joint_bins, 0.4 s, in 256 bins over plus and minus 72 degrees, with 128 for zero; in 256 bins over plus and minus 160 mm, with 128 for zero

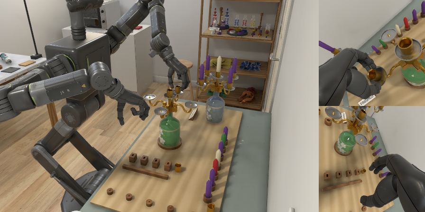R joints 116 79 -100 117 108 -64 -13, 400 -283 1053, 0 -1 -100, 64 77 -1, 64, tips 15 7 125, 24 86 126, 6 86 126, -10 41 66, -21 39 60. L joints 142 26 -137 121 77 -42 90, 453 90 1027, -1 -5 -100, -99 14 0, 36, tips 15 -21 124, 23 -72 125, 7 -73 125, -10 -40 66, -21 -39 59. Torso joints 286. Base. Camera 805 -1046 1571, -32 82 -48, 93 36 -2

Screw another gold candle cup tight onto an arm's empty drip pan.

128 128 128 128 128 128 128 172 128 128 128 128 128 128 128 128 128 128 128 128 128 128 128 113 110 148 108 156 70 187 96 128 128 128 128 128 128 128 128 128 128 128 128 128 128 128 128 128 128 128
